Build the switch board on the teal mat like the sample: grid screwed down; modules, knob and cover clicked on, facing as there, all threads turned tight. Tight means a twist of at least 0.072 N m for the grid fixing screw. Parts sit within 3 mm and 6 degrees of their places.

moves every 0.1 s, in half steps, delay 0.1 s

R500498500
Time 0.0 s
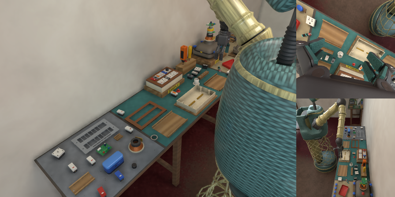C537 R606661576500600500446500416112e544523510

R498500499
R492506498502498501500
R483516498502494501500
R472526498503490504500
R460538496505488504500e514494507
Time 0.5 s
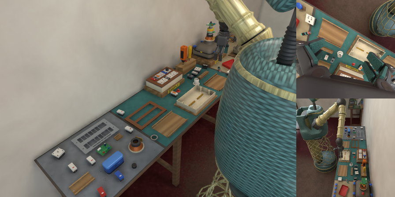C537 R604664576499600501449500414112e545523511

R450544493506486505500e519492507
R439550488506482505500e518492509
R429554481506480505500e520492510
R418556476509478504500e524492510
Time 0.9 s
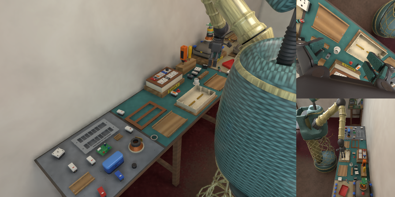C537 R594673575496600504458502409112e547522512

R410554470509476504500e526490510
R406550459507476503500e528490511
R402544450507476503500e531490513
R399538442505476503500e533488514
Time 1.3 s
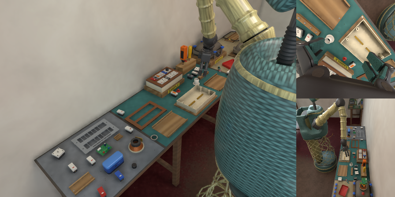C537 R574685568492599509474507404112e552521514

R401528434504474502500e533488514
R404520427503474499500e534490512
R408510420501474498500e534490512
R415502414499474497500e532490511
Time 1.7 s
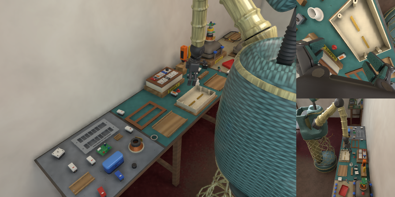C537 R553692555491599511493510401112e558519516

R424494414499474497500e531492510
R432488416497476496500e530492508
R443482417496476494500e527492509
R452478421496476494500e530494512
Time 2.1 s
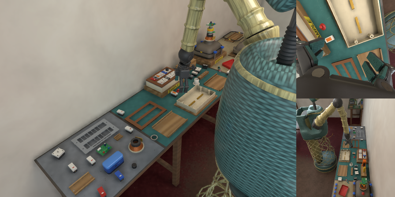C537 R535691536492599509512510401112e563516517

R461476430495480496500e530496512
R470478439495482496500e528498511
R476480448495484496500e525500512
R482484460496488498500e519500511
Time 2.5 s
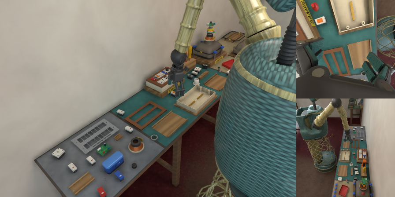C537 R526686521496600506529507404112e567515518

R489488472498492499500e514500509
R494492484498496499500e510500507
Re506502505
hold
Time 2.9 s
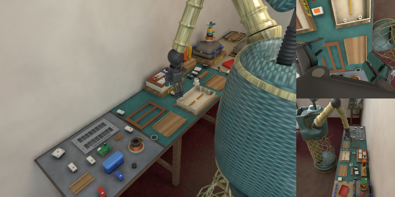C537 R523683514497600504535505407112e570514519

hold
hold
R494502499500498500500
R484504501501496498500
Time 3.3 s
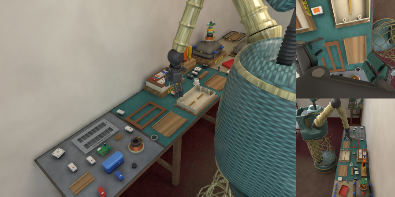C537 R523683514497600504535505407112e570515520

R472504502503494499500
R460506500503492499500e477514502
R450510498505490498500e472522507
R439512497505488498500e463528507
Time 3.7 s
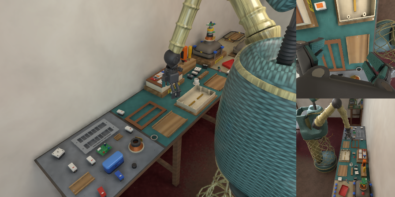C537 R517684515497600505540506408112e567517520

R429512495505486498500e457530506
R418512489505484498500e453534506
R409514482504484500500e450540507
R402516477504484500500e448546506
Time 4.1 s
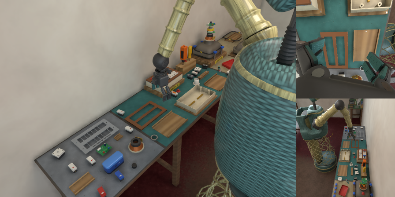C537 R502687513499600509549508413112e558524522

R396514472504484500500e446550505
R393514464504484500500e444554506
R390512456504484502500e445558504
R388510450501484503500e446564505
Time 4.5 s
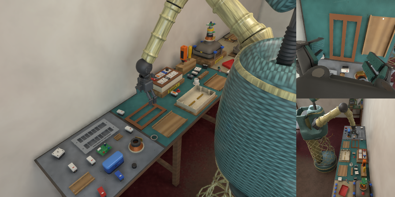C537 R480690508499599512559511420112e546535524

R390508447501484503500e447566503
R394506444499488502500e448566502
R398504440499490502500e451570501
R404500440497490501500e455570501
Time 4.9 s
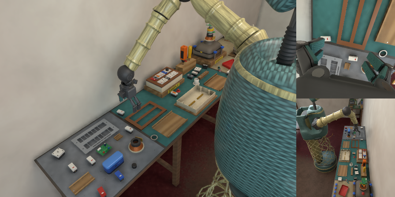C537 R456692497497599513567511427112e534550524

R412498444496492503500e461568499
R420496446495494502500e463568498
R427496449494496499500e466568497
R435496455494496499500e470562497
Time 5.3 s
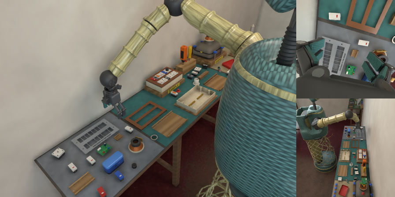C537 R436692484497599510572509431112e524565524

R444496460493498501500e475558497
R453494464493500501500e479552497
R461496470494500499500e482548496
R467496477494500499500e484544497
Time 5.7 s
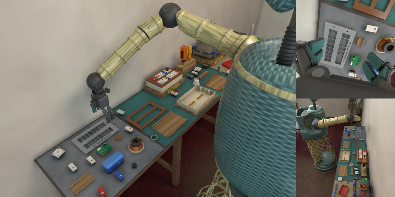C537 R423691475498600505573504432112e518578523

R473498482496500498500e487538496
R480498486496500498500e492532498
R486498489e495520497
R490498493497500501500e496510498
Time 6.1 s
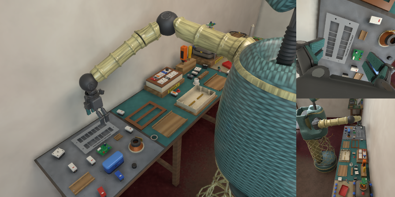C537 R417690471500600501573501432112e515587522

Re501508503
hold
hold
hold
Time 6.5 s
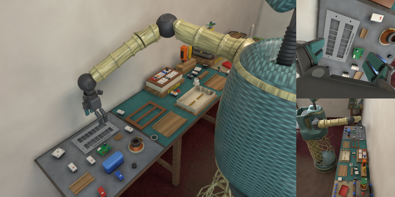C537 R416690470500600500573500432112e515589522

R477514502500500500483
R452530508
R431550509
R423562512e454570449
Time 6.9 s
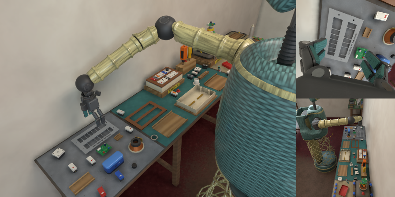C537 R411693471500600500573500432095e512592518

R436578509e458576449
R454592507
R477586502e478562467
R493566501e490546484
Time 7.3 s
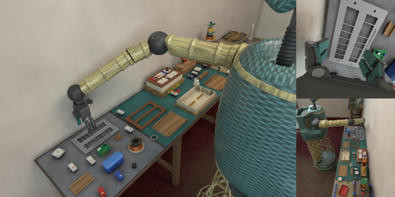C537 R397710474501600499573499432095e503607507

R500540500e496526494
R503520499e500514500
R500504500
hold
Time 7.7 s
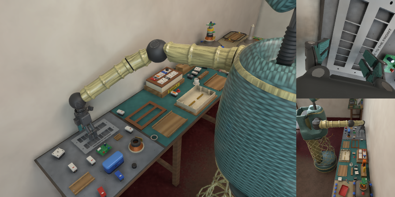C537 R396720474500600500573500432095e502614505

hold
R498510499
R497520501
R497522501
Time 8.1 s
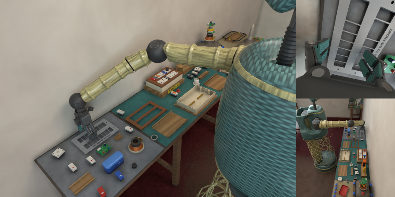C537 R396721474500600500573500432095e501615505

R500518500
R501510498
hold
hold
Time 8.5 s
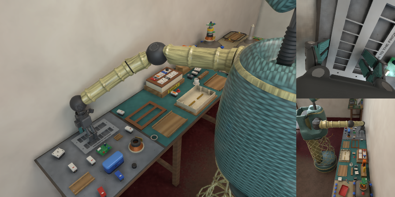C537 R396724474500600500573500432095e501617504

R499504502502500501484
hold
hold
hold
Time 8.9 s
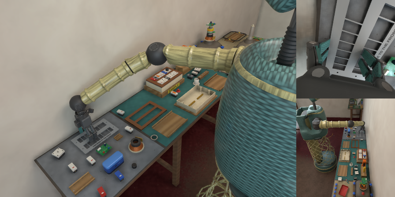C537 R396723474500600500573500432080e501616504

R500512500
R502488501
R502458501e505474513
R507420503e512452526
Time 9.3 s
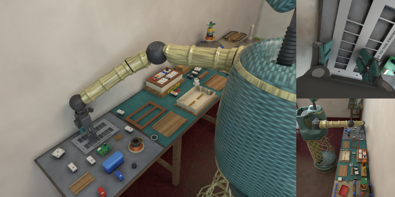C537 R396722474500600500573500432079e501615504

R521402508
R550420524
R580454537e557446579
R595480546e568458584
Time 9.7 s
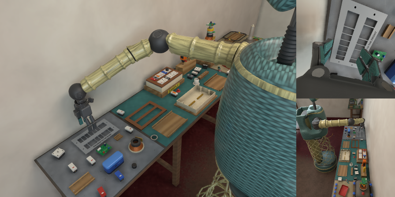C537 R401705476499600501573501432079e506602513

R601494549e572470581
R603498548e574470576
R603500545e573472569
R603502548e577478566
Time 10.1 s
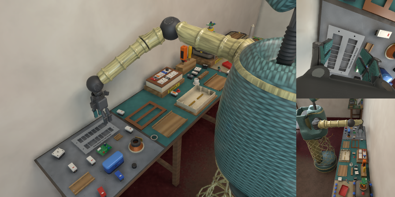C537 R422702486499600500573501432079e522594530

R603500548e580480563
R603500548e582482560
R603498548e586484557
R603500548e585482550
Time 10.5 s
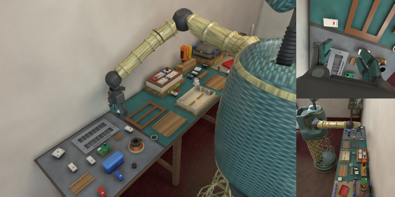C537 R445702496499600500573501432079e540589544

R603502548e588486547
R602500547e590488544
R602500547e594490541
R602500547e599494539
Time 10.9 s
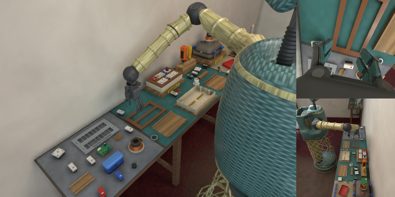C537 R470702507499600500573501432079e565585557

R602500547e604500537
R602500547e605500531
R600500546e609498526
R601500544e611504523
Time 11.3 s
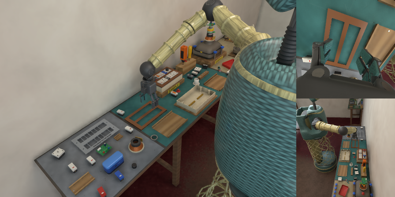C537 R489702516499600500573501432079e583584563

R600498546e616508518
R600500546e616510512
R601500544e624516507
R600500546e631520501
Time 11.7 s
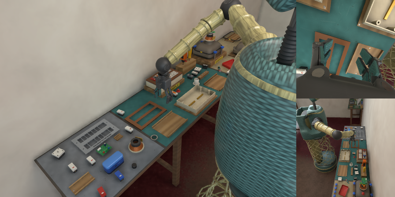C537 R511702526499600500573500432079e609586567

R602500547e632526493
R602498547e634532485
R600500546e637540478
R598506545e635552470
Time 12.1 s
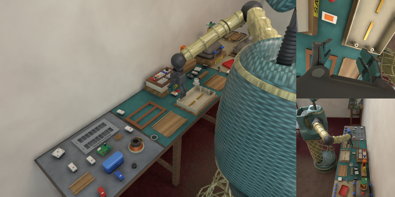C537 R537702537499600500573500432079e646595563

R593512543
R566524530
R536532517
R512526508
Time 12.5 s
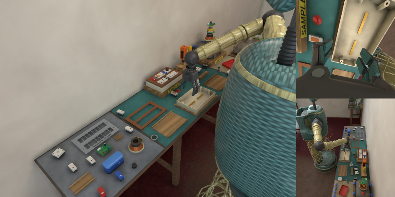C537 R553705544499600499573500432079e664603558

R502512501
hold
hold
R500500500
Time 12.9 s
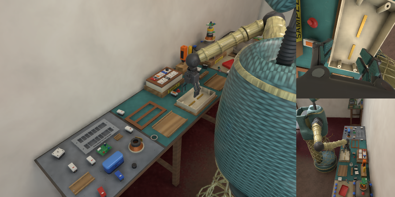C537 R555709545500600500573500432079e664604558

hold
hold
hold
R499498497
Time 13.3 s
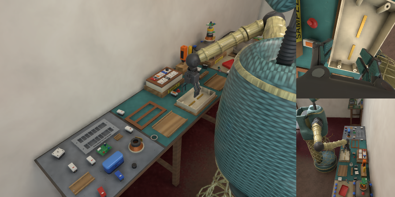C537 R555709545500600500573500432079e664604558

hold
R498498499
hold
hold
hold
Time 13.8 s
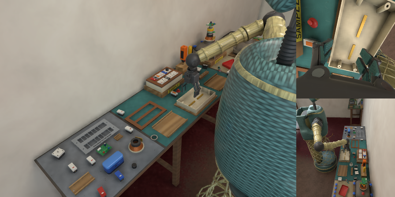C537 R555709545500600500573500432079e664604558

R486478491
R469460485500498500515
R441466471
R417482460
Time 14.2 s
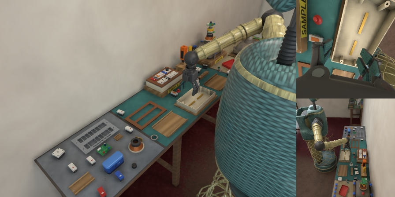C537 R550703543500600500574500432087e662602559

R402492455e364450532
R400498454
R404500451
R405500454
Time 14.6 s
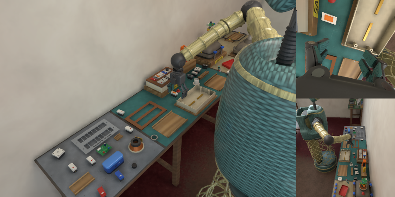C537 R529702534501600500574500432094e634591565

R402498455e375480502
R402498455e382488496
R405500454e383490490
R405500454e385494484
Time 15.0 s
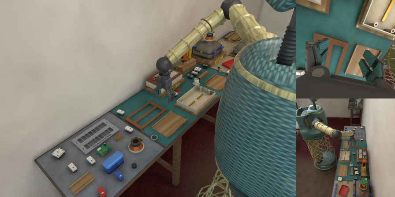C537 R508702524501600500574500432094e606585566

R402498455e392496481
R402498455e396498476
R404500456e399502473
R404498456e402502468
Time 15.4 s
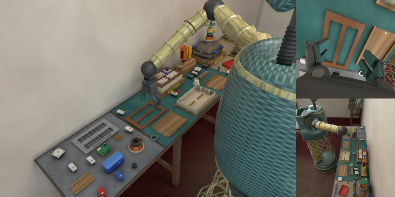C537 R486702514501600500574500432094e581584562

R404500456e402504464
R402500455e406506461
R402498455e409508458
R405500454e417518460
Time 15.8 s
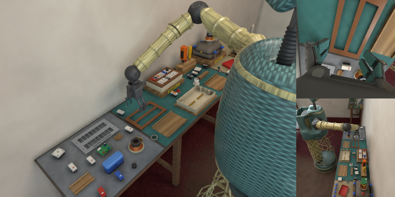C537 R464702505501600500574500432094e559584554

R404500456e417520455
R404500456e418514449
R404498456e420514446
R404498456e424520445
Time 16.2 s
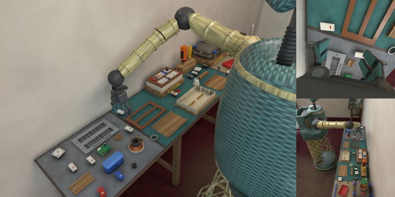C537 R443702495501600500574499432094e540588544

R404500456e424522441
R404500456e428524438
R403500457e429528435
R404500456e431532431
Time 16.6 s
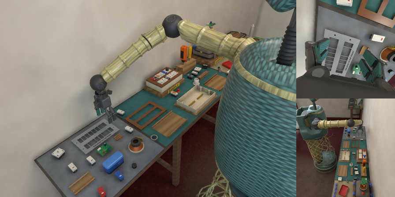C537 R422702485501600500574499432094e523593531

R404502456e432532425
R407512457e433534419
R423540467
R444568477
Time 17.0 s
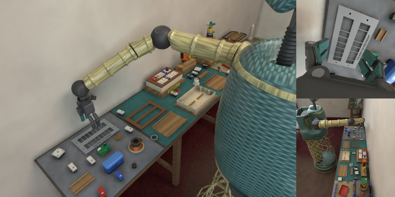C537 R401704476501600500574499432094e508600514

R471574491501502503500e479560465
R492562498e490546484
R501540503e499530497
R502518501e498514499
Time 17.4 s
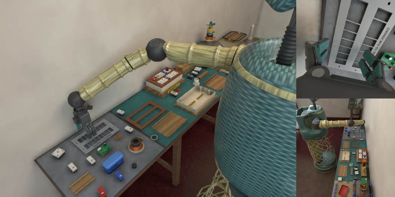C537 R396719473500600500573500432094e501614505

R501506503
hold
hold
hold
